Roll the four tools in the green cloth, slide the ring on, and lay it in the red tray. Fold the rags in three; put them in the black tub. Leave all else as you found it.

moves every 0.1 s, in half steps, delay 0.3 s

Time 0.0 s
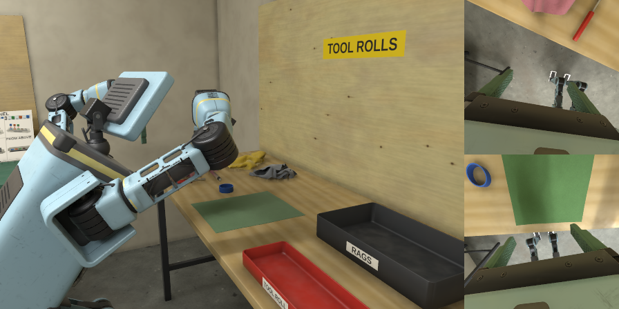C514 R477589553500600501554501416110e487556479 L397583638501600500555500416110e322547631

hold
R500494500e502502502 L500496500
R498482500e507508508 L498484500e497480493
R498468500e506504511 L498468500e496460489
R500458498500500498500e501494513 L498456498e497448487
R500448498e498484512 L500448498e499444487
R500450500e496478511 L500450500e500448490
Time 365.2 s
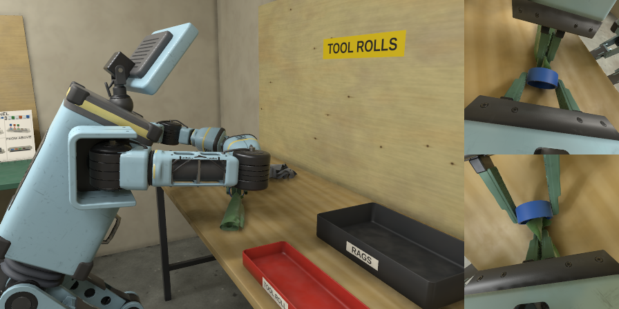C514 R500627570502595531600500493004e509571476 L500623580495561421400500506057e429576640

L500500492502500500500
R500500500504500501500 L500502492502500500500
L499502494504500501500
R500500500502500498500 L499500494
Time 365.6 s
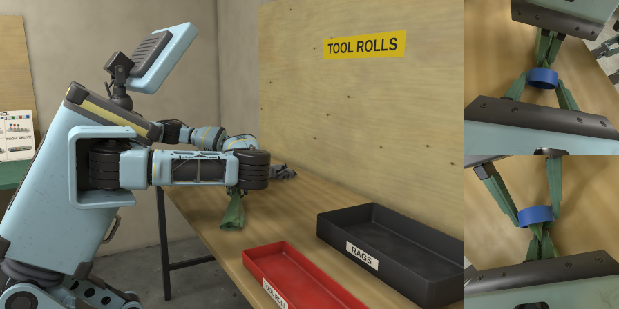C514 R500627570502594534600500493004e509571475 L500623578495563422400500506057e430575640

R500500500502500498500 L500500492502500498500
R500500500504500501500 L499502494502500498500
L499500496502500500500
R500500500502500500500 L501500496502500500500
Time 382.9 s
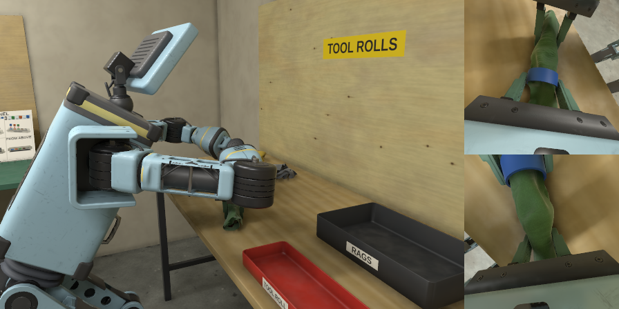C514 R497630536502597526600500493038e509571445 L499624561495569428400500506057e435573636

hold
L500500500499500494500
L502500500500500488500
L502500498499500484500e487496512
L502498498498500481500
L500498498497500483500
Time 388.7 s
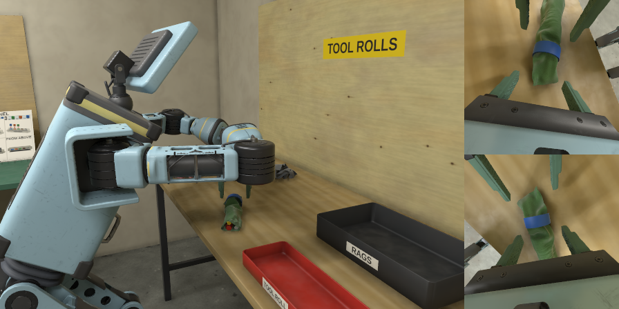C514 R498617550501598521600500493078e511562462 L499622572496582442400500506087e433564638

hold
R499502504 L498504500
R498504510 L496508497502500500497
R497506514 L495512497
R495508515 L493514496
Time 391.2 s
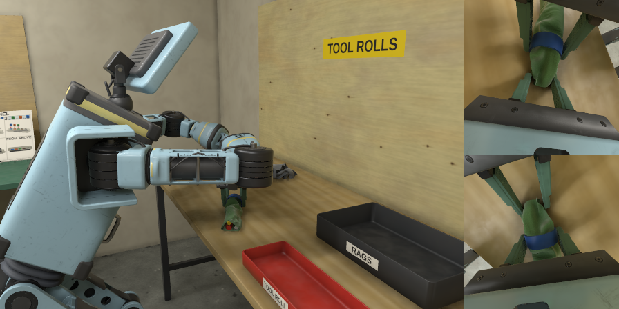C514 R498627556501598521600500493057e510567469 L498628571496582443400500506042e434566638

L502500498
L502500498500500500494
hold
L500500500500500500494
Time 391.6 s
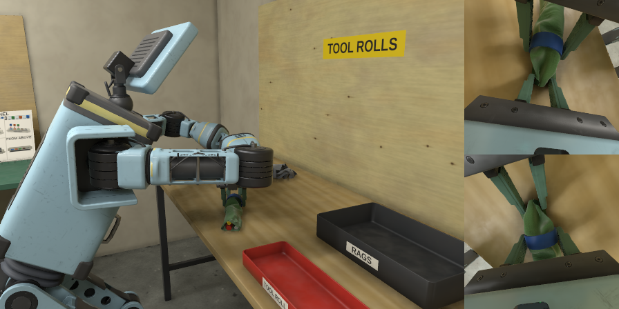C514 R498627556501598521600500493057e510567469 L498628571496582443400500506030e434566638

hold
L500500500500500500497
hold
hold
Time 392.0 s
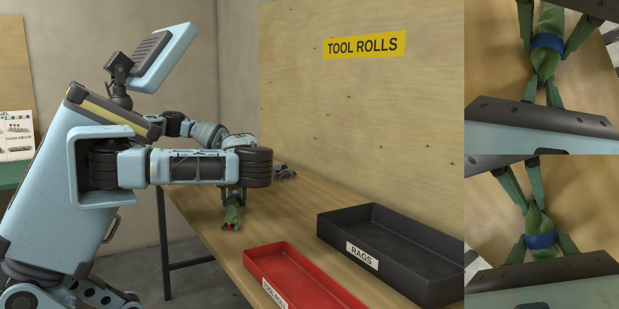C514 R498627556501598521600500493057e510567469 L498628571496582443400500506018e434566637

L500500502500500500495
hold
L500500500500500500497
hold
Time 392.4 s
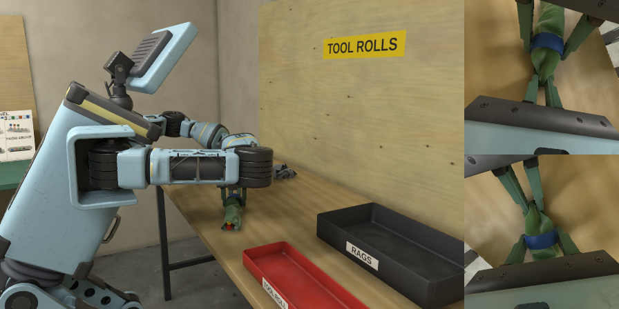C514 R498627556501598521600500493057e510567469 L498628571496582443400500506010e434566638

L500500498500500500497
hold
hold
hold
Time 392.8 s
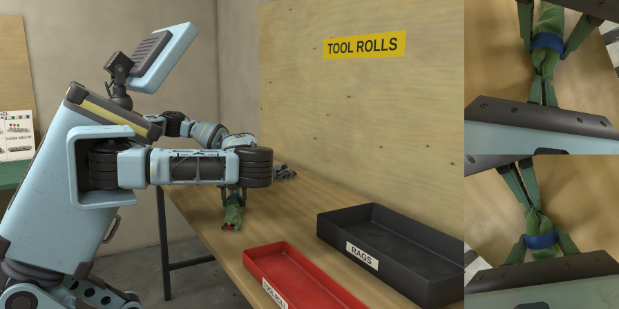C514 R498627556501598521600500493057e510567469 L498628571496582443400500506003e434566638

hold
L500500500500500500504
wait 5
L502498502
L502496502
L502494502
R500498500 L501494504
L503494505
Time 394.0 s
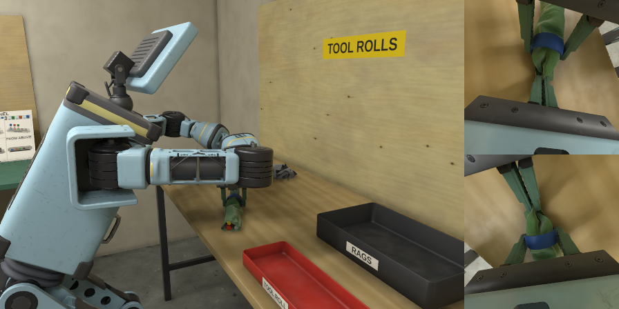C514 R498627556501598521600500493057e510567469 L498628571496582443400500506003e434566638

L503494505
R500500498 L503496505
L503496507
L500498508
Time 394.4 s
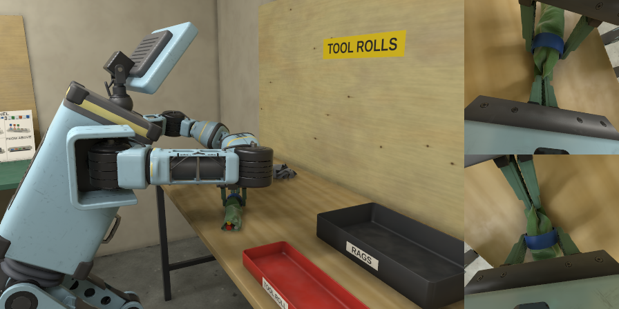C514 R498627556501598521600500493057e510567469 L499627572496582443400500506003e434566638

L500498508
L500498510
R500500498 L502498511
L502498511
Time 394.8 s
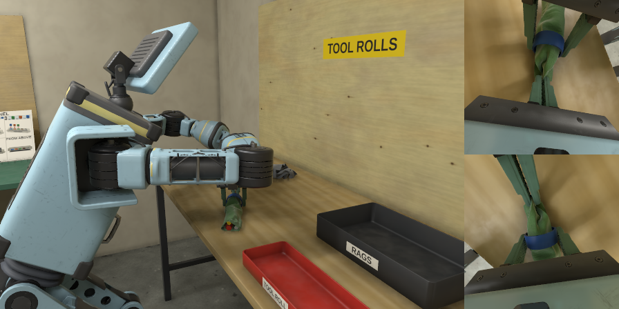C514 R498627556501598521600500493057e510567468 L499626574497582443400500506003e433566638

L500498510
L500498510
L500500510
R500500498 L500500508
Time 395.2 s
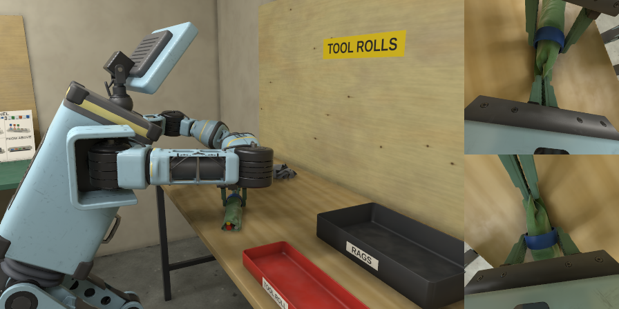C514 R498627555501598521600500493057e510567468 L499626576496582443400500506003e433566639

L501500506
hold
L500500502
hold
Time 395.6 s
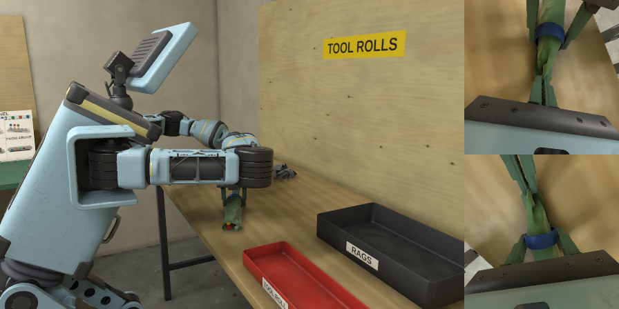C514 R498627555501598521600500493057e510567468 L499625578497582442400500506003e432566639

hold
hold
hold
R500500498
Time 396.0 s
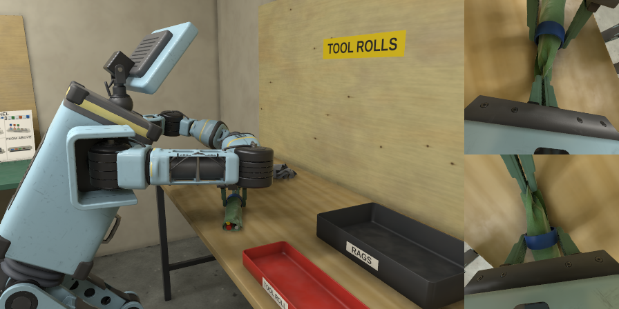C514 R498627555501598521600500493057e510567468 L499625578497582443400500506003e432566639

hold
R499500494
R500500492
R500500490
R500498490 L502500502
R500498490
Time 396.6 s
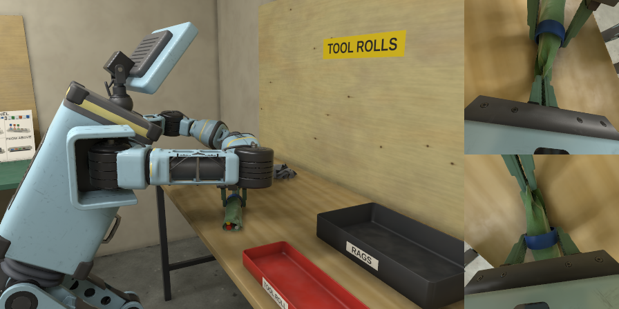C514 R498627554501598521600500493057e510567467 L499625578497582442400500506003e432566639

R500500490
R499500487
R499500487
R500500488 L500500502
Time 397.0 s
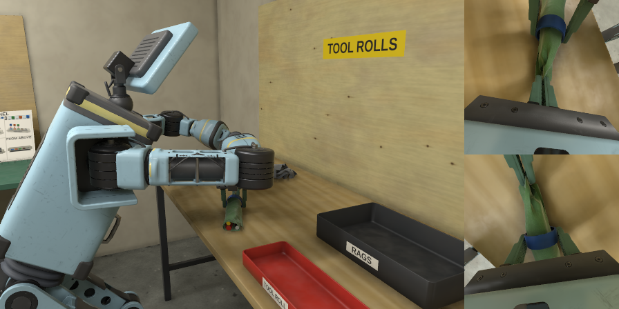C514 R498627552501598521600500493057e511567465 L499625578496582442400500506003e432566639

R500500488
R499500487
R498498489
R500498490
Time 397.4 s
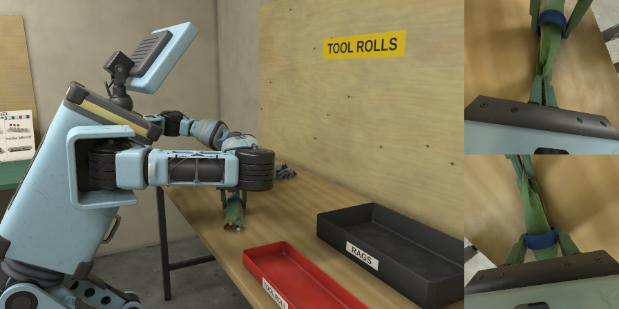C514 R498627549501598521600500493057e511567462 L499626578496582442400500506003e432566639

R500500490 L500500502
R500500490
R500500492
hold
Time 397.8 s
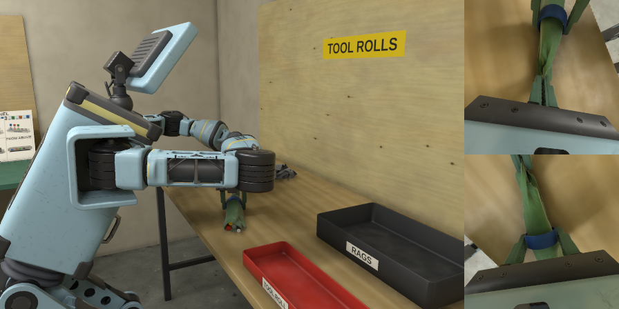C514 R497627547501598521600500493057e511567460 L499626578496582442400500506003e432566639

R501500496
hold
hold
hold
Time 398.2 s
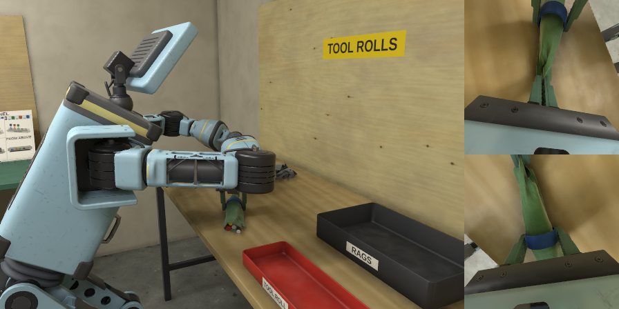C514 R497627546501598521600500493057e511567459 L499626579496582442400500506003e432566639

R500500500500500500490
R500502500500500500510
hold
hold
hold
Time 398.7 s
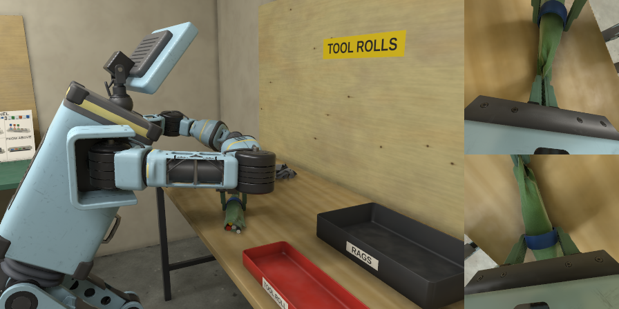C514 R498627546501598521600500493064e511567458 L499626579496582442400500506003e432566639

R500500500500500500507
R500498500
R498496500
R498490498
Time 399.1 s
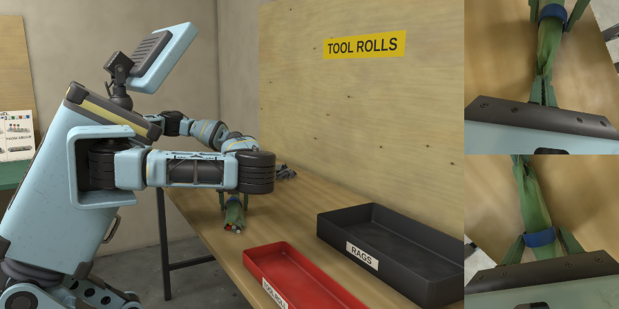C514 R498627546501598521600500493074e511567458 L499626579496582443400500506003e432566639

R501480494502500500500
R502470490504500499500
R501464486506500499500
R499466484508500500500
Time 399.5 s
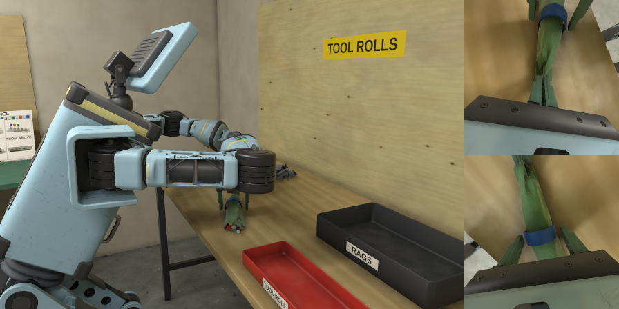C514 R497625545501598521600500493074e511566457 L499626579497582443400500506003e432566639

R500474480508500500494
R499484473510500500500
R497492467513498499489e492498441
R497494454516498499500
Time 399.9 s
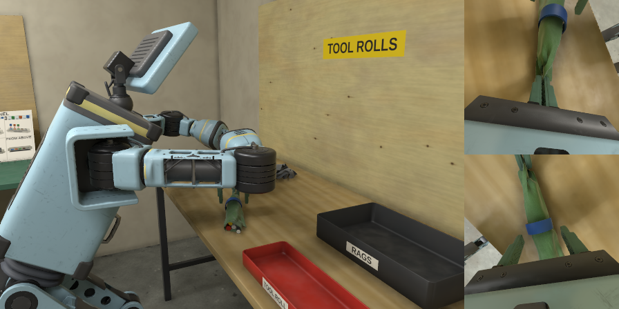C514 R498618542502596527600500493074e510564451 L499626579497582442400500506003e432566639

R499494447518500500483 L500498500
R498496442521500498500
R496496442521500498493
R497496444520500500500
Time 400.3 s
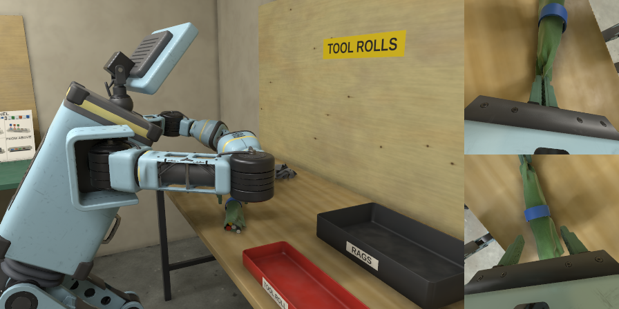C514 R497616532502593538600500494059e507565435 L499625579497582442400500506003e432566639

R498498449518500500500
R498502453516500499500
R497508456516500499496
R498514459516500499500
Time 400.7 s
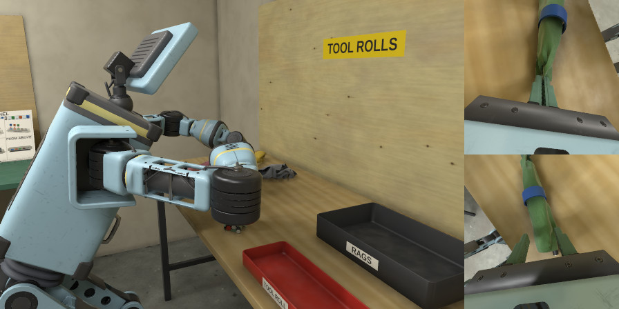C514 R496615520503586552600500493052e497568415 L499625579497582442400500506003e432566639

R498520459516500499497
R498524461516500499500
R499526463515500499500
R499524467513500499500
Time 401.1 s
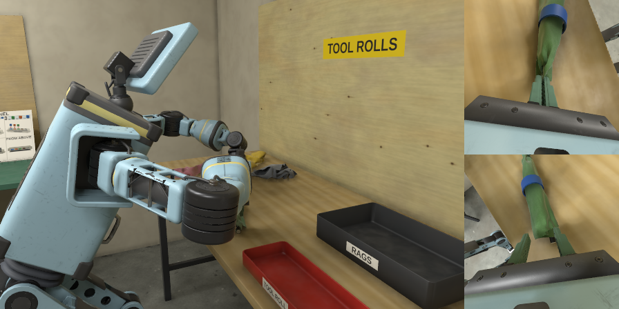C514 R496618511504578562600500494045e485569400 L499625579497582442400500506003e432566639

R497522473513500499495
R498516481511500498500
R500512488508500500500
R501506494
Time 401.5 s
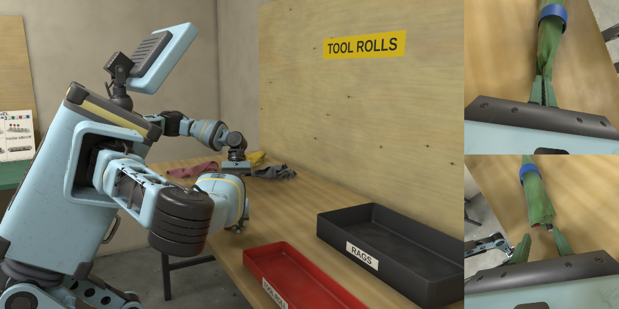C514 R495623504505571570600500494040e475568392 L499625579497582442400500506003e432566639

R500502498502500500500
hold
hold
R502502500496500501497
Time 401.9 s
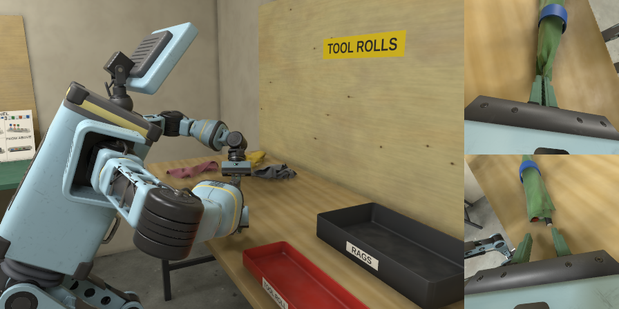C514 R495625502505568573600500494040e472568390 L499625579496582443400500506003e432566639

R505502503492498500500
R509504508490496500495
R512504511488496500494
R514504513488496500500
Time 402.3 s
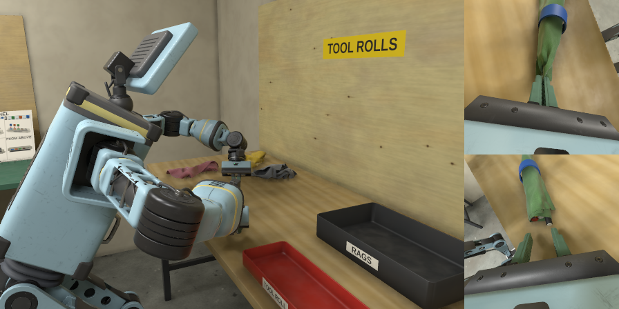C514 R496625502504570571600500494037e473568391 L499625579497582443400500506003e432566639

R514506513489496502497
R512506513489496502500
R510504512490498500500
R507504514492498498500
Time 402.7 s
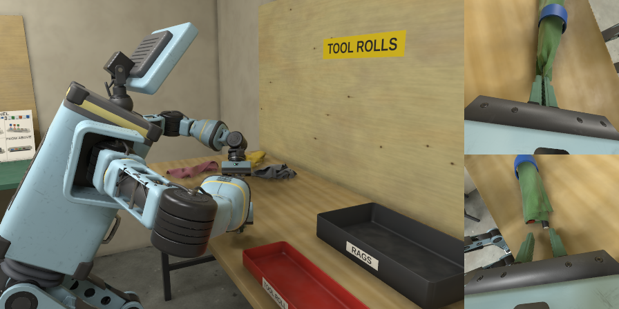C514 R498626505502576565600500497028e479570396 L499625579496582443400500506003e432566639

R505506513494498499500e522496521
R505506515494498501500e524498523
R503506515496498501497
R500506512496498499500
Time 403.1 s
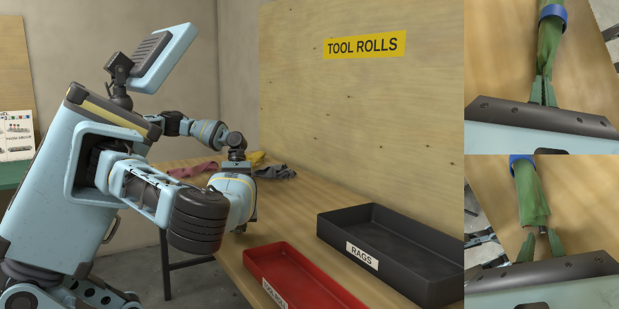C514 R500628508501580560600500499028e485570400 L499625579496582443400500506003e432566639

R501504506
R501500504498500500500
hold
R500500500
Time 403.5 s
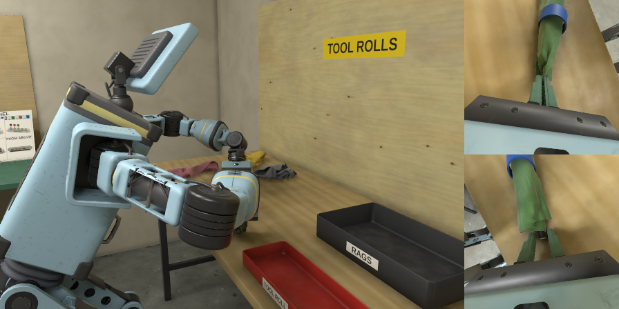C514 R500629510500582558600500501025e488571403 L499625579496582443400500506003e432566639

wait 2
R500502500
hold
R500504502
hold
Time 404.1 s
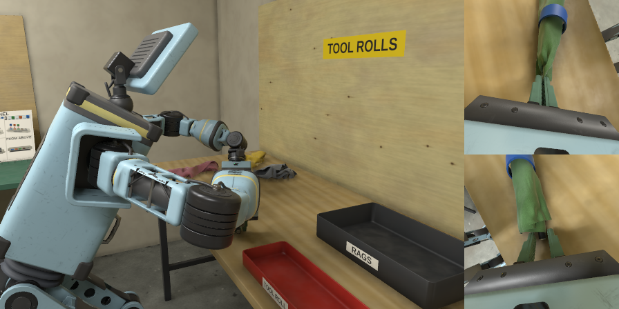C514 R501629511500582557600500500025e488571404 L499625579497582443400500506003e432566639

R500504500
hold
R500502502
R502502502
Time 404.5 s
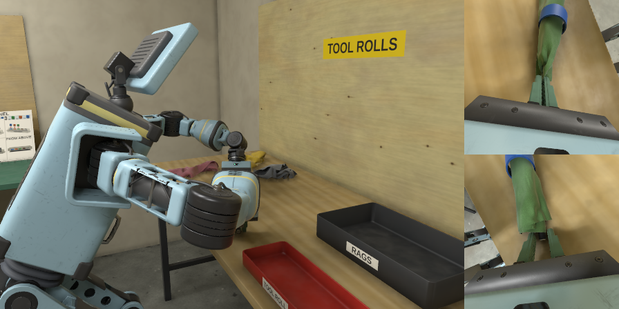C514 R500629511500582557600500500025e488572404 L499625579496582443400500506003e432566639

R502504502
hold
R500502500
R500502500
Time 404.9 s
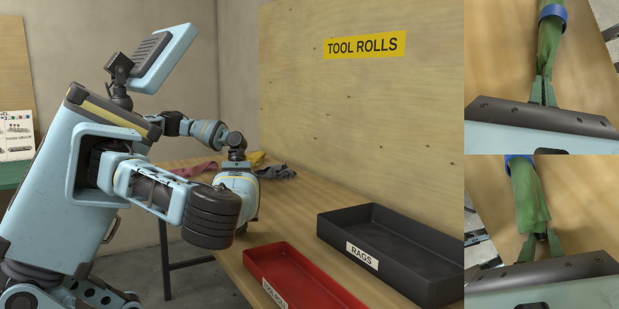C514 R501630511500582557600500500025e489572404 L499625579496582443400500506003e432566639

hold
hold
hold
R498500498500500500497
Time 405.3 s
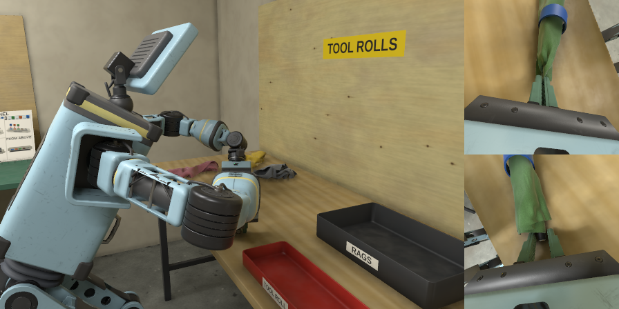C514 R501630511500582557600500500025e489572404 L499625579496582443400500506003e432566639

R497500493
R499500496500500500493
hold
hold
R500500500500500500493
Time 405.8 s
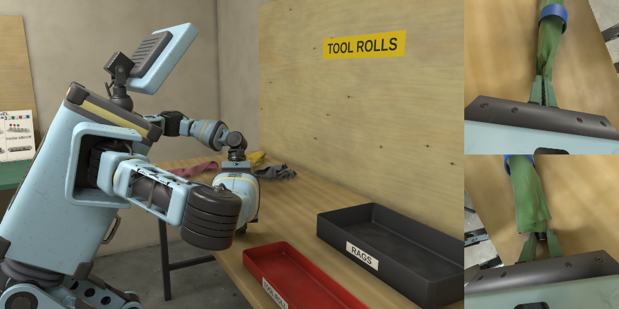C514 R500630510500582557600500500016e488572404 L499625579496582443400500506003e432566639

hold
R500500498500500500493
hold
R500500500
